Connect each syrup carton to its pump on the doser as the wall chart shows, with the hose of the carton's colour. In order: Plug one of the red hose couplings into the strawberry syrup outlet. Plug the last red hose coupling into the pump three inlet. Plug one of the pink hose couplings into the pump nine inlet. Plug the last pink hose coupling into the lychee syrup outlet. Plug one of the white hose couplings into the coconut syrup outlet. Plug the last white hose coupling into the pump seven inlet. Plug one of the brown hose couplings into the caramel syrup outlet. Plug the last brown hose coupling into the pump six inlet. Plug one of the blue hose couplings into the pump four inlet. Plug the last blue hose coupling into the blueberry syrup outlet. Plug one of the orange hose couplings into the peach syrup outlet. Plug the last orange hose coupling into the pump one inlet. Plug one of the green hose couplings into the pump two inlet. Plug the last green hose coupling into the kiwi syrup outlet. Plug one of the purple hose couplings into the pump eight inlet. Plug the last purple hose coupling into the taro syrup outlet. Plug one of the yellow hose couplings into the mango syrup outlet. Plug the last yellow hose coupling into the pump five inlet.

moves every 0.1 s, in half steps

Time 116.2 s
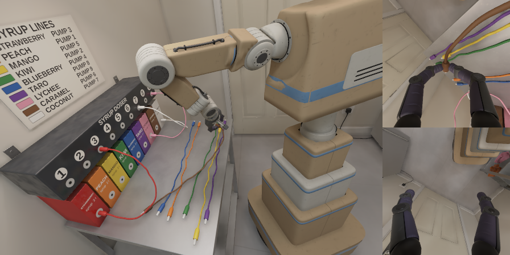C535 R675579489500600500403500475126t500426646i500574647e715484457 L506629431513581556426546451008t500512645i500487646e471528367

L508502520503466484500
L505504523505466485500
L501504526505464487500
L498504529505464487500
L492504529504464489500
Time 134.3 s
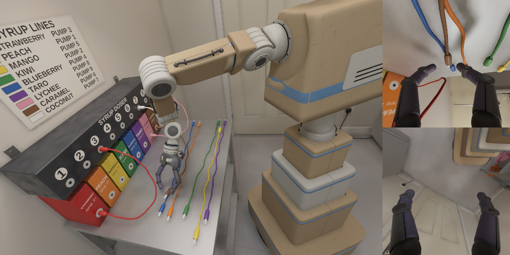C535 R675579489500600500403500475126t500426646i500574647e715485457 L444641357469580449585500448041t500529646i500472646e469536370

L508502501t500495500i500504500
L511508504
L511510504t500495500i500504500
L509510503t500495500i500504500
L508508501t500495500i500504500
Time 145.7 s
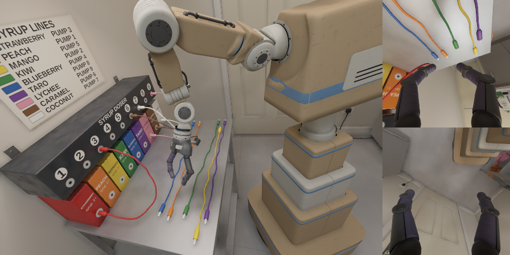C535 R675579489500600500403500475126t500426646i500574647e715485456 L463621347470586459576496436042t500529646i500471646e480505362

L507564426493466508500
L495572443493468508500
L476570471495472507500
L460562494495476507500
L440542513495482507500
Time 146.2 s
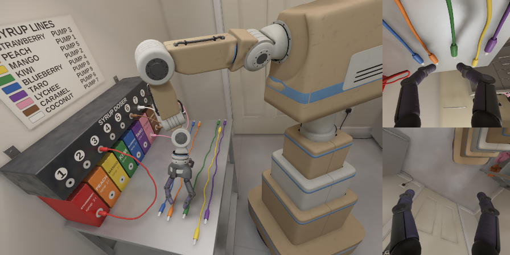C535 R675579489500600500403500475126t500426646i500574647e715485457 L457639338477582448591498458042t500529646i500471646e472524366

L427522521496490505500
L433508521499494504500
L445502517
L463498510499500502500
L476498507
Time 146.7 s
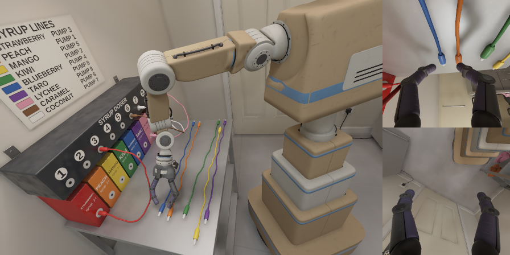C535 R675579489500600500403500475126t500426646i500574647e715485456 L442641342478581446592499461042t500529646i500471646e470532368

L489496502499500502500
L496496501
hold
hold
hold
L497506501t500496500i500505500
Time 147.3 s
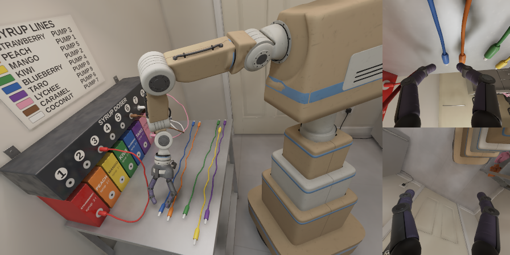C535 R675579489500600500403500475126t500426646i500574647e715485456 L441641342477581445592500462042t500529646i500471646e470533369

L494514504
L494514504t500496500i500505500
L495508502t500496500i500505500
L497506501t500496500i500505500
L500506500t500496500i500505500
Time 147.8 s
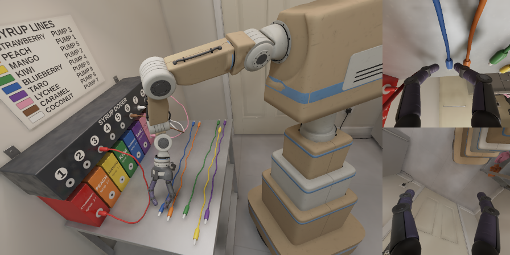C535 R675579489500600500403500475126t500426646i500574647e715485456 L439645343477581445592500462028t500523646i500479646e469537370

L503506499t500496500i500505500
L503506499t500496500i500505500
L503504499t500496500i500505500
L501504498t500496500i500505500
L501500498t500496500i500505500
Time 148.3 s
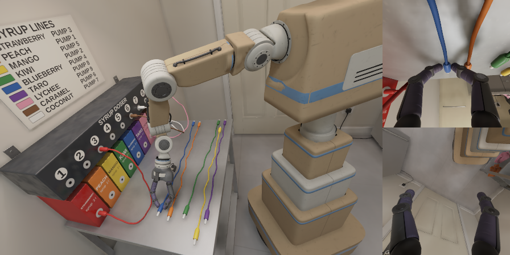C535 R675579489500600500403500475126t500426646i500574647e715485456 L439647343477580445592500462015t500517646i500486646e469538371

Lt500496500i500504500
L502498501t500497499i500504498
L502496501t500491496i500514494
L501492498t500485493i500522489
L501488498t500488496i500517493
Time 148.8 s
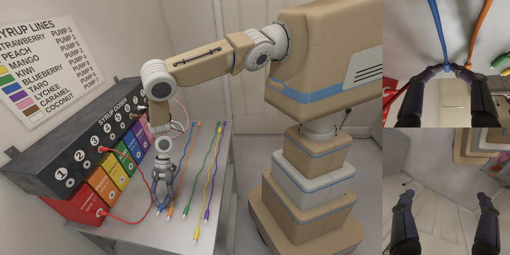C535 R675579489500600500403500475126t500426646i500574647e715485457 L439647343477581445592500462010t500515645i500488646e469538371

L503484499t500493498i500511496
L503484499
L503488499
hold
hold
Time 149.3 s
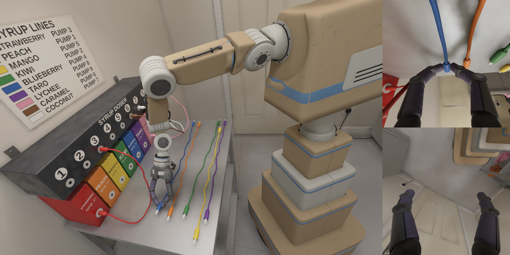C535 R675579489500600500403500475126t500426646i500574647e715485456 L439644343477581445592500462010t500515646i500488646e469536370

hold
L508486496t500489496i500517493
L517476495501502498500t500485494i500522490
L531468492499508496500t500485493i500522489
L543464486496512494500i500522489
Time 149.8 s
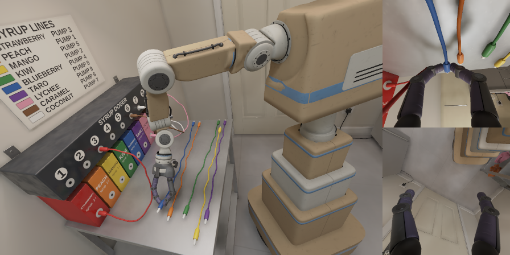C535 R675579489500600500403500475126t500426646i500574647e715485456 L443639342477581446591498458009t500514646i500489646e470531368

L562460481493516491500
L576458478489522488500
L585458477488526485500t500484493i500524488
L583460476486530485500t500481490i500529484
L568462482484530484500t500478489i500533481e505486493
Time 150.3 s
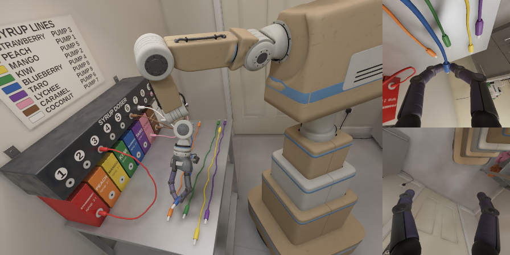C535 R675579489500600500403500475126t500426646i500574647e715485457 L463629337473578444578483439008t500514645i500489646e472521366

L555464488484532484500i500531482
L535466496486532486500t500478489i500533481
L519466500486530486500t500479490i500531482
L502462507486530486500t500482491i500527485
L490460511485532488500t500486494i500522489
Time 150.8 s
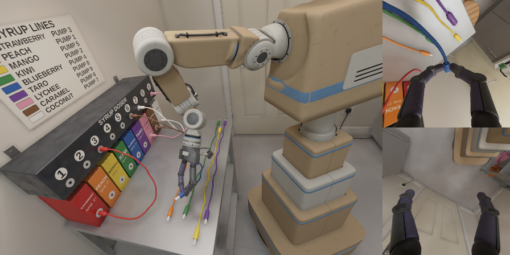C535 R675579489500600500403500475126t500426646i500574647e715484457 L468620338466575443554465423008t500514645i500489646e473518366

L475456517485534488500
L463450521487534489500t500484493i500524488
L453440526489532488500t500485493i500523488
L447432530489532488500i500522489
L441424534491532488500
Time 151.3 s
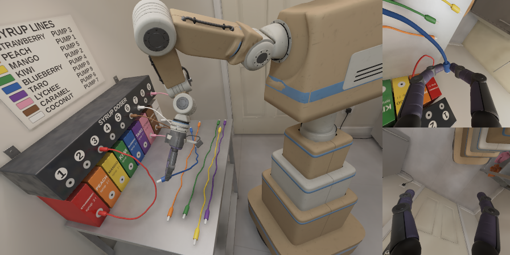C535 R675579489500600500403500475126t500426646i500574647e715484457 L456605345458573446524452416009t500514646i500489646e478506364

L440420538493532489500
L442422543497530490500
L444426550501530492500
L445430561504530495500t500485494
L449440571508530496500t500484493i500524488
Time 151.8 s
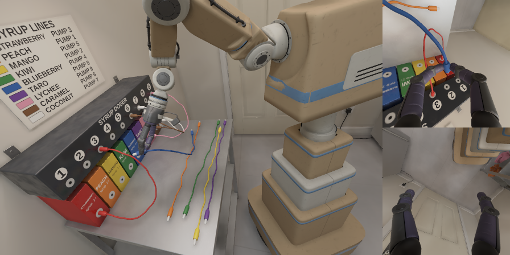C535 R675579489500600500403500475126t500426646i500574647e715484457 L440586359450576459497451413009t500514646i500489646e491492359

L455458580513528498500t500481491i500529484
L455476586519528500500t500485493i500522489
L450496582524526504500t500482492i500526486
L441512577528524506500t500479490i500530483
L435526564530518506500t500476487i500534479
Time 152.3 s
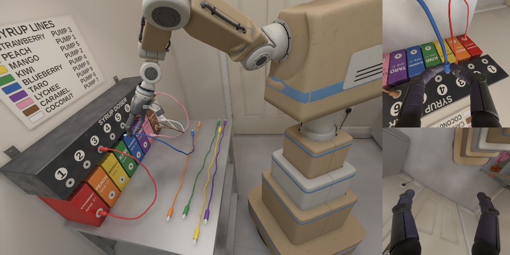C535 R675579489500600500403500475126t500426646i500574647e715485457 L427583379443580483478465409008t500514646i500489646e491494355

L434532549526514505500t500473485i500538475
L444528533518510504500t500471483i500541471
L457520521512506502500t500470482i500543469
L473512512508504503500
L483506507
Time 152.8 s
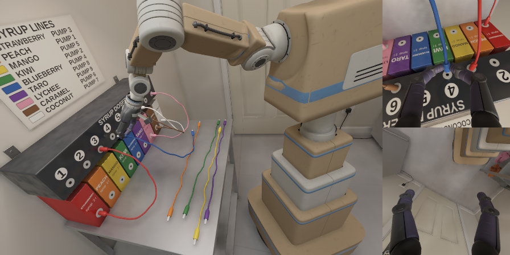C535 R675579489500600500403500475126t500426646i500574647e715485457 L412590389440580501471479407007t500513645i500489646e485504354

L493500502t500473484i500540472
L498498499t500478489i500533480
Lt500484493i500526487
Lt500487494i500522489
L503498499t500486494
hold
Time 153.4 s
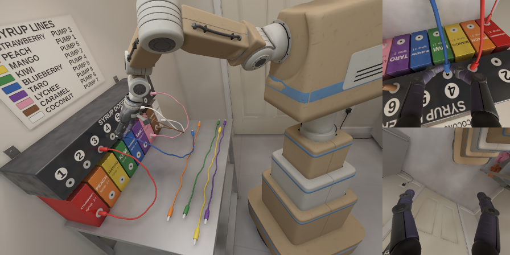C535 R675579489500600500403500475126t500426646i500574647e715485457 L411590389440580501471479407009t500514646i500489646e484504354

hold
hold
L496496501499500496500
L490496503498498493500
L485496505
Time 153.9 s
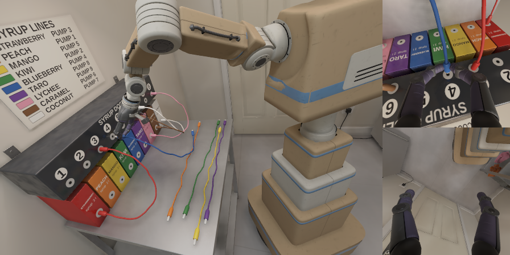C535 R675579489500600500403500475126t500426646i500574647e715485457 L409590390442581500471479407009t500514646i500489646e483505356

L483496505
L483496505
L482496502
L484496503
L486496504
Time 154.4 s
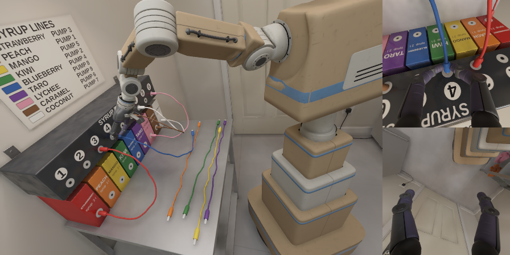C535 R675579489500600500403500475126t500426646i500574647e715485457 L405591391443582499471479407009t500514646i500489646e480507358

L486496504t500482492i500526486
L488498504t500479489i500530482
L490498503t500476488i500534479
L489496502t500474485i500538475
L486498504t500471483i500541471
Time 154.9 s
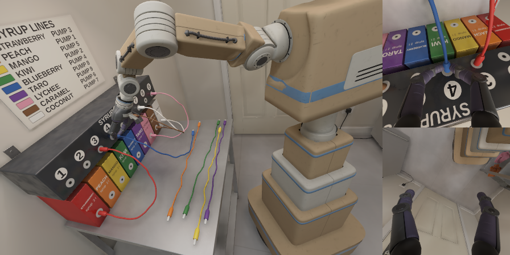C535 R676579489500600500403500475126t500426646i500574647e715485457 L403590392443582499471479407007t500513645i500489646e479508360

L482500504t500470482i500542469
L477500505
L472500507
L479502505
hold
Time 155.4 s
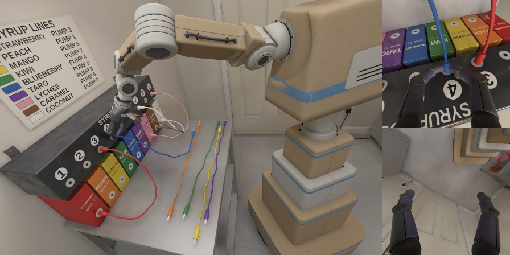C535 R676579489500600500403500475126t500426646i500574647e715484457 L402590392443582499471479407007t500513645i500489646e478509361

L489500502
L496500501
L503498499
L507498498
L507498498
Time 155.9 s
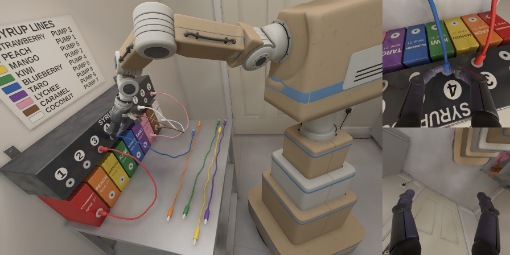C535 R675579489500600500403500475126t500426646i500574647e715485457 L402591392442581499471479407007t500513645i500489646e479508360

hold
hold
L507496498t500484493i500524488
L509494499t500501500i500501500
L513488498501502498500t500502500i500498500
L521480501501502496500t500503499i500496499
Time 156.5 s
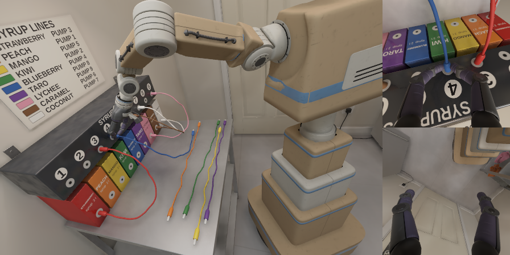C535 R675579489500600500403500475126t500426646i500574647e715485457 L404590392443582500470479407011t500516645i500488646e480507359

L533468509502504494500t500509500i500488500
L545464518503508491500t500514500i500484500
L560466529504512482500t500511501i500487501
L576470537504516476500
L590480538506522472500
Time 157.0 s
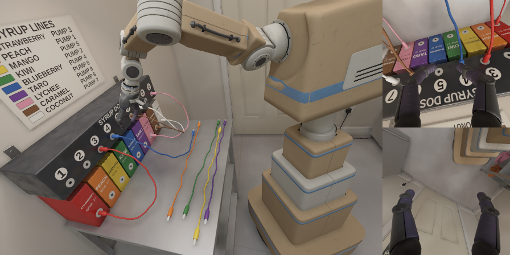C535 R675579489500600500403500475126t500426646i500574647e715485457 L419582400455589508459487410040t500529646i500472647e485501356

L599492533506526472500
L606506525506528472500i500499500
L609518517505528474500
L605528516504530478500
L602536517505532480500
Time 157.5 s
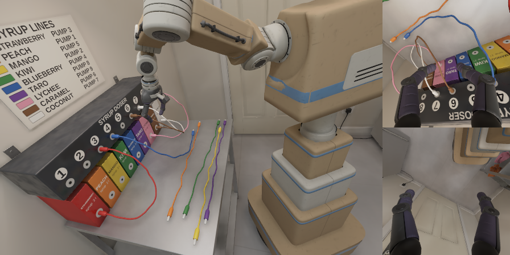C535 R675579489500600500403500475126t500426646i500574647e715484457 L446587407478595520436502423042t500529646i500471647e490500350

L599542520508532484500
L596548528509534486500
L587550537510534491500
L581554546511534493500
L572556553513534494500
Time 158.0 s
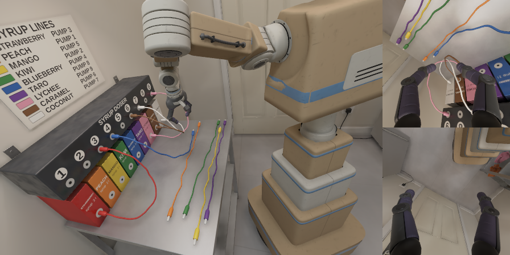C535 R675579489500600500403500475126t500426646i500574647e715485457 L470601417494594533416513447042t500529646i500471647e488507347

L569558558512534496500
L565562563514534496500
L557564562515530499500
L553570559516530502500
L551576554518532502500
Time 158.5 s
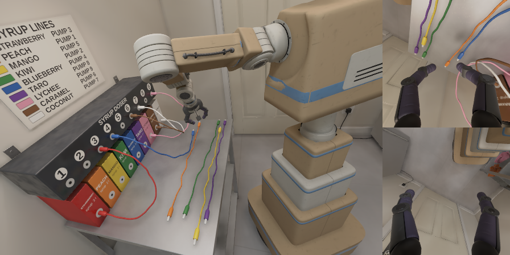C535 R675579489500600500403500475126t500426646i500574647e715485457 L484617433506590543406519473042t500529646i500471647e476522357

L542584544520532505500
L529590531519528511500
L502578518518522515500
L478562509515516518500
L449538512512510519500
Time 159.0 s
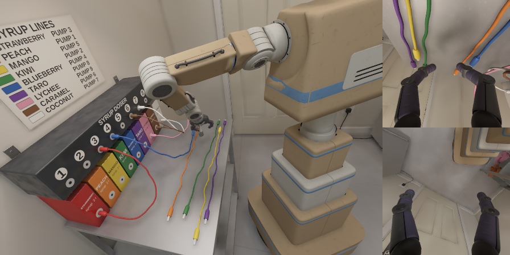C535 R675579489500600500403500475126t500426646i500574647e715485457 L487639442509583555401511500042t500529646i500471647e470536369

L433520517510504520500
L432508518507502515500
L444500514505500510500
L459496509
L475498504501500503500
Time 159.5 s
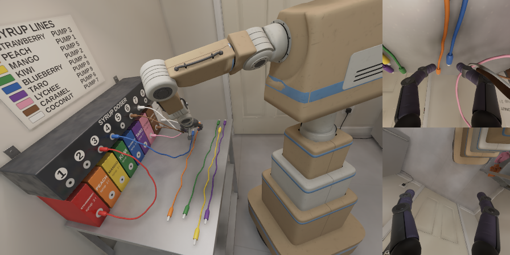C535 R675579489500600500403500475126t500426646i500574647e715485457 L472641446502581559400501501042t500529646i500471647e469539371

L489498502
hold
hold
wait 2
L500504500501500492500t500495500i500505500
L497510501500502481500
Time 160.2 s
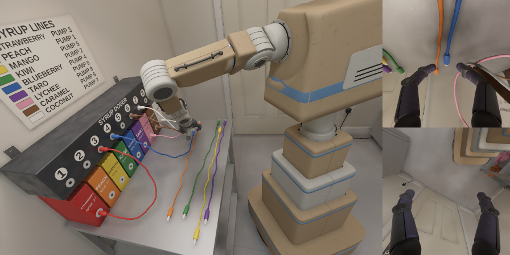C535 R675579489500600500403500475126t500426646i500574647e715484457 L471641446502581559400501502041t500529646i500471647e469539371

L499512502499502478500t500495500i500505500
L499510502498502480500t500495500i500505500
L500508500500502483500t500495500i500505500
L498506499500500487500t500493498i500512497
L494502500500500494500t500498500i500503500
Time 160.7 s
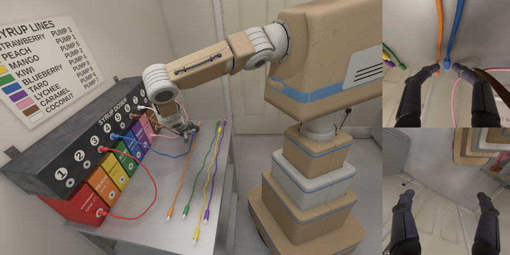C535 R675579489500600500403500475126t500426646i500574647e715485457 L470645447518579558402520503022t500519646i500481646e468543374

L489498500t500492498i500513496
L485496499t500502501i500497501
L485498499499500502500
L492500499501500509500i500492502
L500500500500500517500i500495502
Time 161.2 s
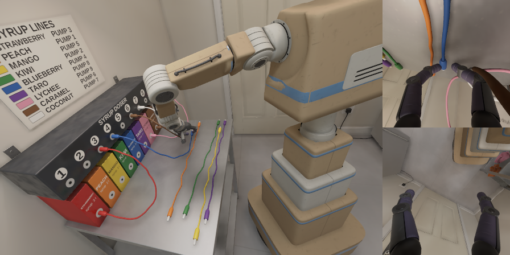C535 R675579489500600500403500475126t500426646i500574647e715485457 L467645447517579559402518504021t500519646i500482646e468543375

L505502498501500522500i500497501
L504502499501500522500
Li500501499
Li500502499
hold
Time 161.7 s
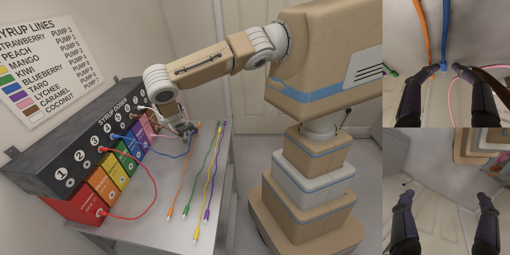C535 R675579489500600500403500475126t500426646i500574647e715485457 L467646447506581559400505503023t500519646i500480647e468543374

hold
L503500497500500506500t500496500i500505500
L503504497500500513500
L503504497501500509500t500496500
Lt500496500i500505500
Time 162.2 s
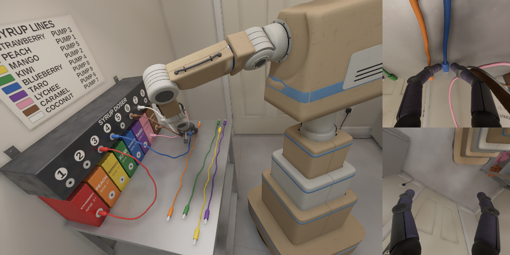C535 R675579489500600500403500475126t500426646i500574647e715484457 L466646447502581559400500503017t500517646i500483646e468543374

Lt500496500
L503502499t500495500i500505500
Lt500497499i500505498
Lt500490496i500515494
Lt500484493i500523489
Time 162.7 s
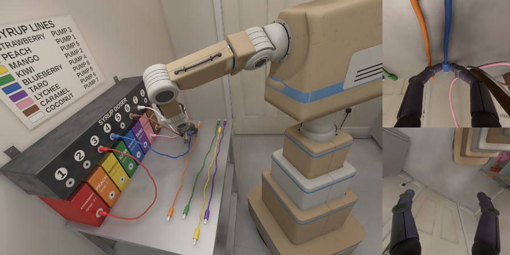C535 R675579489500600500403500475126t500426646i500574647e715485457 L467646447502581559400499503012t500514646i500486647e468543374

L503500499t500483492i500525488
L503496497
L503492499i500523489
L503488499t500486494i500520491
L503484499t500491497i500513495
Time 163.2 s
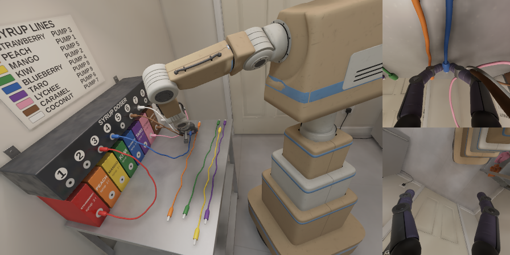C535 R675579489500600500403500475126t500426646i500574647e715485457 L467646447502581559400500503009t500513646i500487646e469542374

L503482499t500493497i500511496
hold
Lt500492497
hold
hold
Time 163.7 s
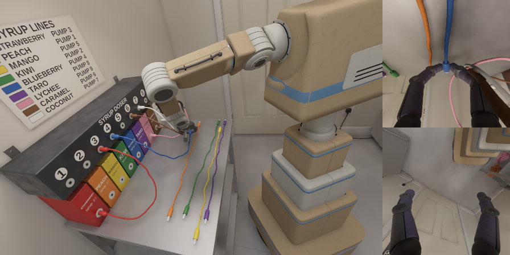C535 R675579489500600500403500475126t500426646i500574647e715485457 L467644447502581559400500503010t500514646i500487646e469541373

L508486496t500488495i500517493
L515474495500498500500t500485493i500522490
L531466492t500484493
L547462487501496498500
L566458481501494498500
